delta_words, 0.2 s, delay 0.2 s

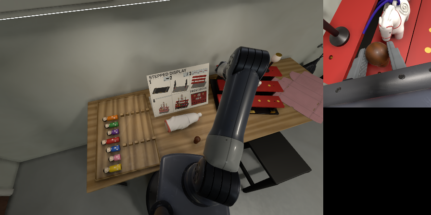R 491 636 652, 68 64 36, 47 0 -88, 38. Base. Head 6 57. Camera 825, 0 84 54, 100 0 0

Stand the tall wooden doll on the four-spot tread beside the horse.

R right 0 tipaway 0 open 22 B500500500
